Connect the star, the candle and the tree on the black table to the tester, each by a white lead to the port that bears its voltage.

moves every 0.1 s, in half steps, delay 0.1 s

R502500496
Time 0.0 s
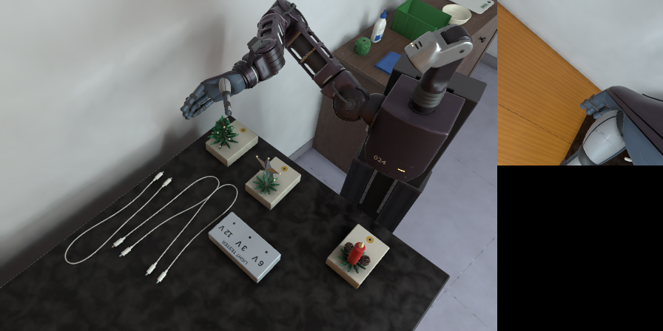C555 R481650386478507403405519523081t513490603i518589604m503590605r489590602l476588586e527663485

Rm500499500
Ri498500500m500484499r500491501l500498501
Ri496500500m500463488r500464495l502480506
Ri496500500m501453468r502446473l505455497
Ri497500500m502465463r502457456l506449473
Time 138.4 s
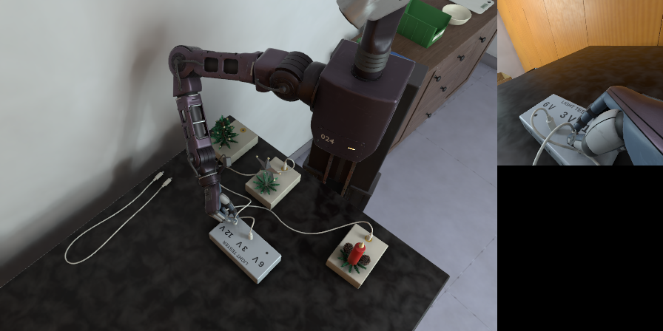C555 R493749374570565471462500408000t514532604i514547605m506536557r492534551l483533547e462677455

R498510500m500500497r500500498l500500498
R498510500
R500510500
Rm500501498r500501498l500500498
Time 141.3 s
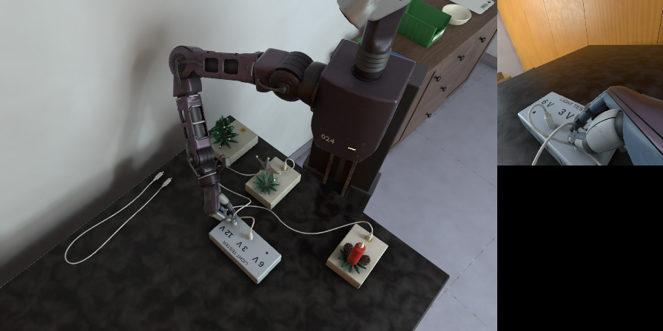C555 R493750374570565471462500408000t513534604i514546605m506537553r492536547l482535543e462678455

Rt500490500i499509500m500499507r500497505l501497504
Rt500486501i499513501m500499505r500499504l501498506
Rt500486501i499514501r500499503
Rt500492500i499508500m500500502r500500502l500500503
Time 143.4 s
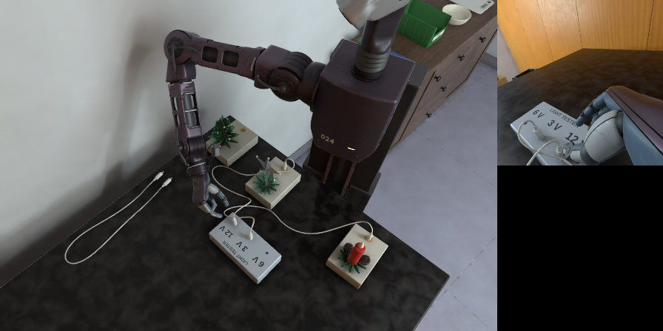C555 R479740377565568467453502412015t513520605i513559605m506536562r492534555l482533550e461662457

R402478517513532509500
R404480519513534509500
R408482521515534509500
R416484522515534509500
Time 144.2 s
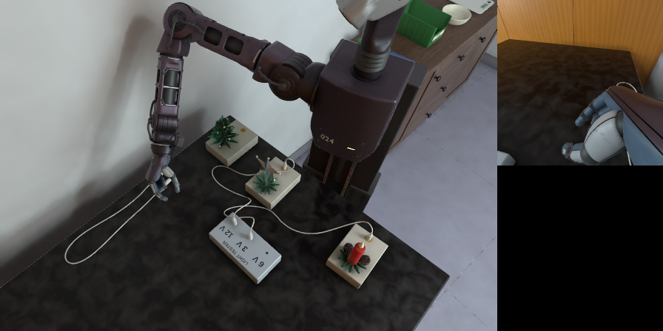C555 R443734387539582458418510444015t513520605i513559605m506536562r492534555l482533550e465649462

R456496524517534508500e512508521
R462498525518534506500e509506515
R470500525518534506500
R473502528516534505500
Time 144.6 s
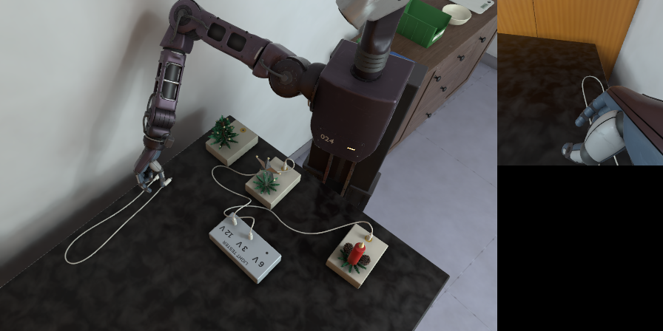C555 R435733391527587460408512464015t513520605i513559605m506536562r492534555l482533550e467651466

R481506528516536505500
R487508529516536505500
R495510530516534505500
R501514530516536503500
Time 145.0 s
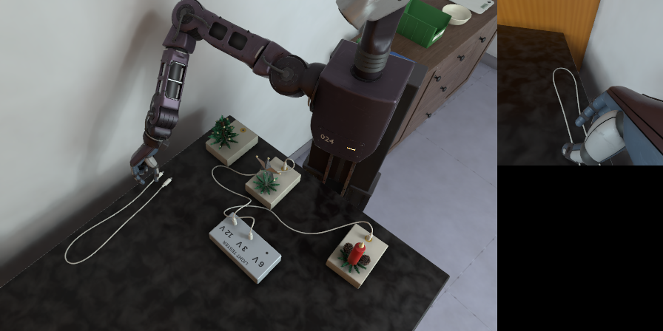C555 R431735399513593465401511492015t513520605i513559605m506536562r492534555l482533550e467652467

R505516531514536503500
R509520533514536503500
R517524534514536503500
R521528534512536501500
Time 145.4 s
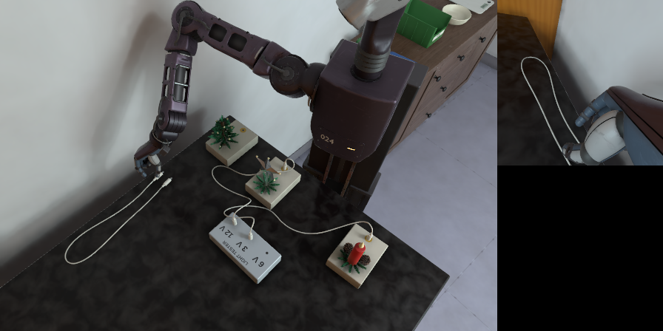C555 R431738405504596471402509515015t513520605i513559605m506536562r492534555l482533550e467654466

R527534537512536501500
R529538537512536503500
R531544535510536503500
R531546535510534503500
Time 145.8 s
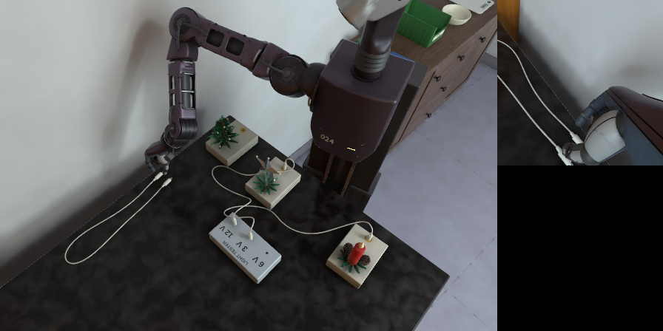C555 R436745413496598478408505540015t513520605i513559605m506536562r492534555l482533550e464658463

R527548529508532503500
R522546522508528503500
R513544511506520503500
R506538503504514502500
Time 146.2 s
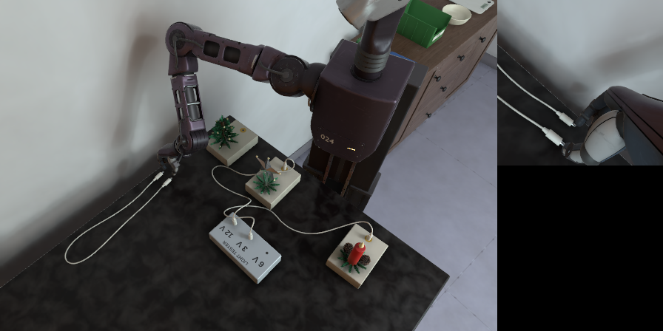C555 R441755419490598485419501558015t513520605i513559605m506536562r492534555l482533550e461665458

R502524498
hold
hold
hold
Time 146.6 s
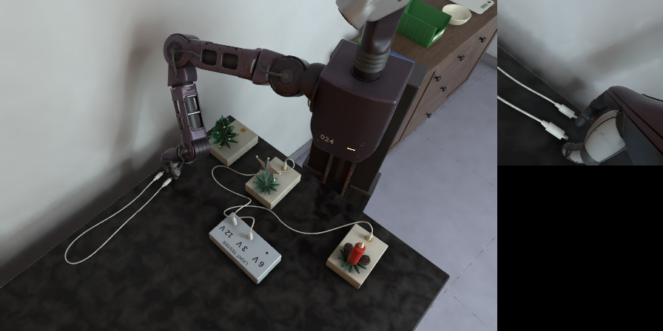C555 R441759419489598486422500562015t513520605i513559605m506536562r492534555l482533550e461668456

hold
R487514485
R474530475498500502500
R474538473498498502500
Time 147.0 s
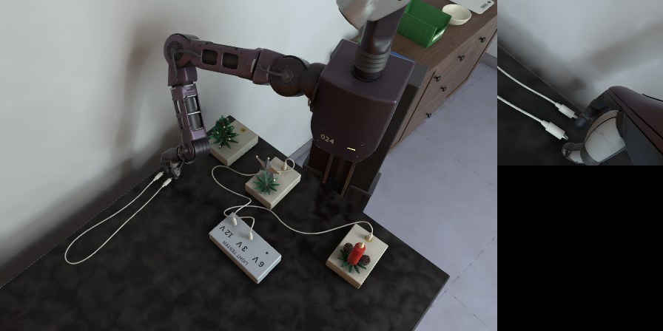C555 R439761418489598486422500562015t513520605i513559605m506536562r492534555l482533550e460670454

R484532482
R493520491
hold
hold
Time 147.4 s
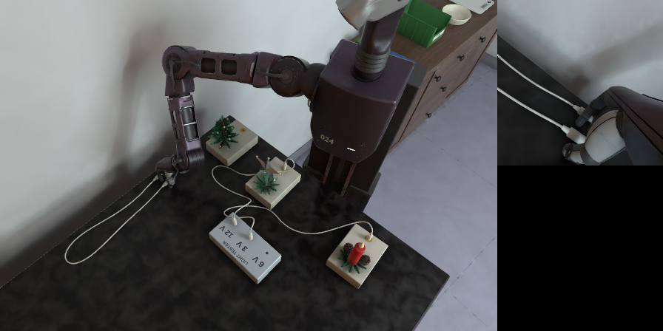C555 R436766415488598485421500561015t512520605i513559605m506536562r492534555l482533550e459673451

hold
hold
Rt500505500i500496500
hold
Ri500496500
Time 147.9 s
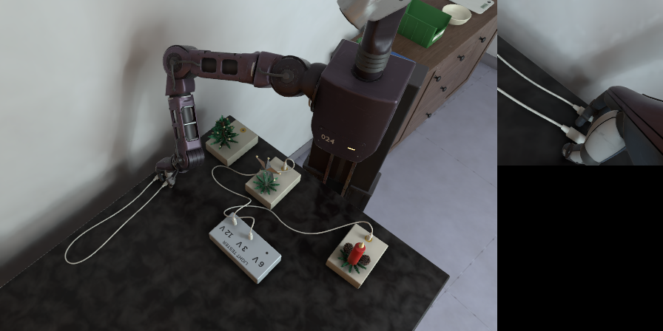C555 R436766415489598485421500561013t512520605i513556605m506536562r492534555l482533550e459673451

Rt500506500i500496500
Rt500506499i500496500
Rt500507499i500495500
Rt500508499i500495500
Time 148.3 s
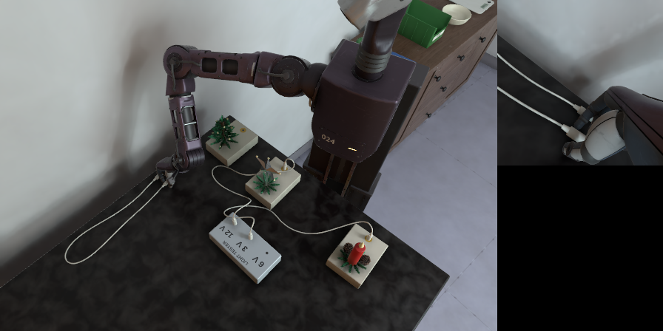C555 R436766415489598485421500561010t512522605i513552605m506536562r492534555l482533550e460673451

Ri500495500
Rt500506500i501495500
Rt500506500i501495500
Rt500503499i500498499
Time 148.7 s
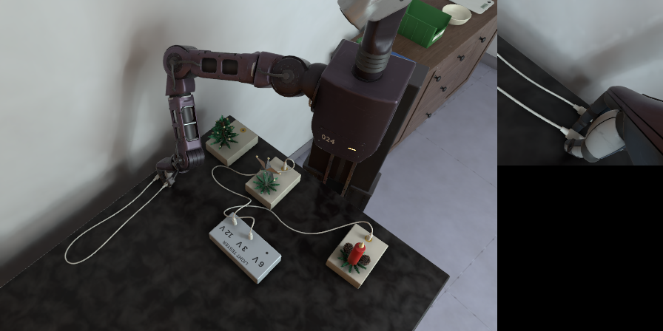C555 R436766415488598485421500561004t513525606i514547606m506536562r492534555l482533550e460673451

Rt501508497i501494497m500500499r500500499
Rt501513496i502490496m500500497r500500497l500500498
Rl501500498
R500494498500496502500m500500497
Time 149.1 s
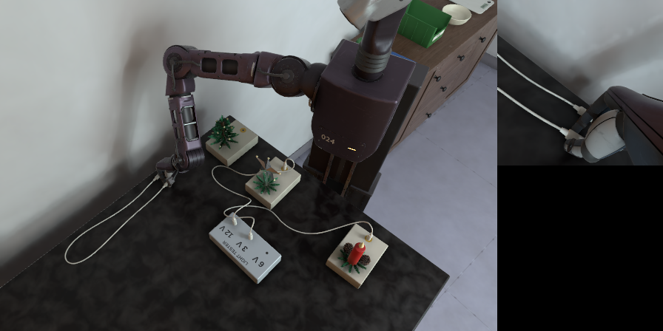C555 R436766415489598485421500561003t513526605i514546605m506536560r492534553l482533548e460673451

R497476492498490504500m500500497r500500498l501500498
R496460484493480507500i501490496r500500498
R496454478491470509500t501508498i500493498m500500497r500500498l500500498
R496458474491464511500t502505498i500496498r500500498l500500498
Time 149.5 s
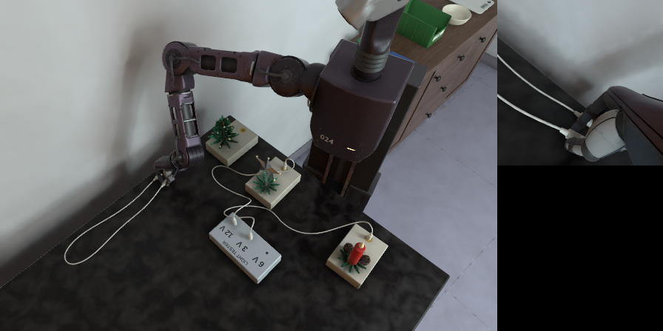C555 R435760412487597479414499551002t512527605i514547606m506536557r492534551l483533546e460669455

R495462471491462509500m500501499r499501499l500501499
R493468469489462507500
R491472471489462505500t501506499m500500501l500501500
R493476471491462505500
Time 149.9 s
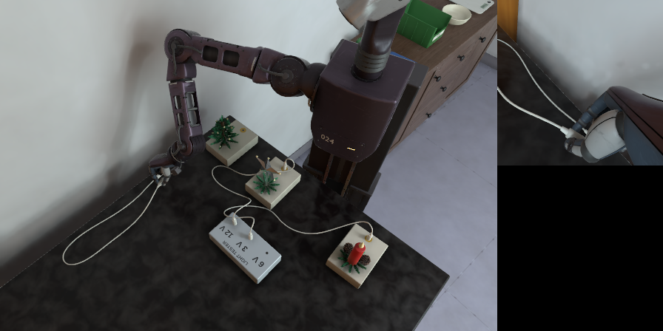C555 R433753406489595470404497526003t513526604i514547605m506537556r491534550l482534545e462664459

R492478473491460505500
R494480473492460503500
R494484475494462501500
R494486475494462501500
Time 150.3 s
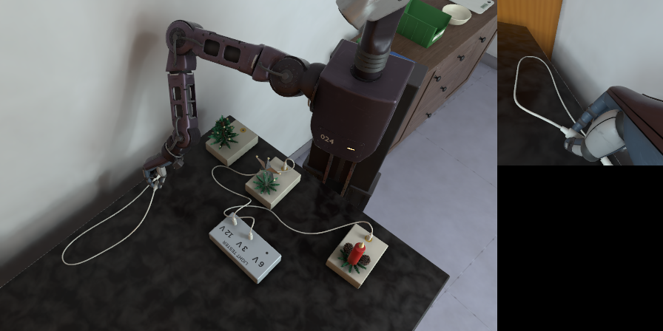C555 R432750401495593463400495502003t513526605i514547605m506537556r491535550l482534545e463660461

R494488475496460500500
R494490475498460500500
R494492477498460500500
R494494477498460500500
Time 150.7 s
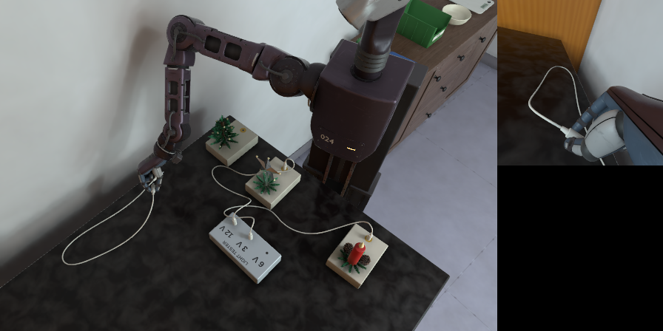C555 R430748396505592461403495475003t513526605i514547605m506537556r491535550l482534545e464659462

R496496478500460500500
R496498478500460500500
R496500480502460500500
R498504482502464500500
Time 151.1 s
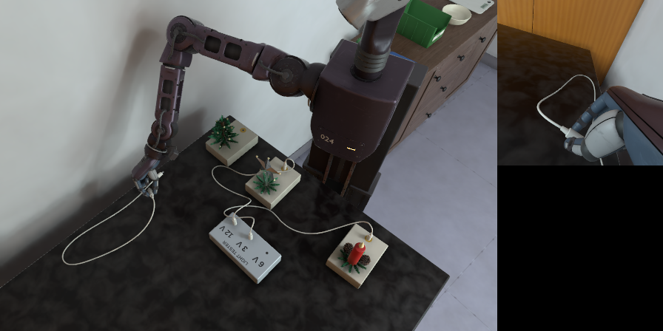C555 R429747392516592464414495449003t513526605i514547605m506537556r491535550l482534545e463661461

R500504484504470502500
R499504486504472502500
R499506486504472502500t500505499l500500501
R500508484504466502500
